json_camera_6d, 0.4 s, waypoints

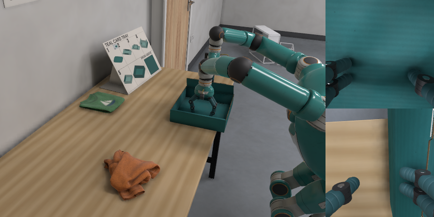R 254 -157 1591, -3 88 47, -33 44 -84, 52, tips 0 -36 146, 12 34 147, -12 34 147. L 193 15 1488, -2 88 48, -95 -17 27, 74, tips 0 46 145, 12 -45 147, -12 -45 147. Base. Camera 1548, 3 -87 -48
{"right": {"position": [0.254, -0.157, 1.591], "rotation": [0.945, 0.178, -0.275, -0.326, 0.437, -0.838], "gripper": 0.052, "thumb": [0.000, -0.036, 0.146], "index": [0.012, 0.034, 0.147], "middle": [-0.012, 0.034, 0.147]}, "left": {"position": [0.193, 0.015, 1.488], "rotation": [-0.316, 0.450, -0.835, -0.948, -0.172, 0.266], "gripper": 0.074, "thumb": [0.000, 0.046, 0.145], "index": [0.012, -0.045, 0.147], "middle": [-0.012, -0.045, 0.147]}, "base": [0.000, 0.000, 0.000]}

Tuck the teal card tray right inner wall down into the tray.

{"right": {"position": [0.244, -0.131, 1.574], "rotation": [0.945, 0.177, -0.274, -0.325, 0.444, -0.835], "gripper": 0.057, "thumb": [0.000, -0.036, 0.146], "index": [0.012, 0.036, 0.147], "middle": [-0.012, 0.038, 0.147]}, "left": {"position": [0.192, 0.019, 1.491], "rotation": [-0.317, 0.452, -0.834, -0.948, -0.179, 0.263], "gripper": 0.073, "thumb": [0.000, 0.046, 0.146], "index": [0.012, -0.044, 0.147], "middle": [-0.012, -0.045, 0.147]}, "base": [0.000, 0.000, 0.000]}
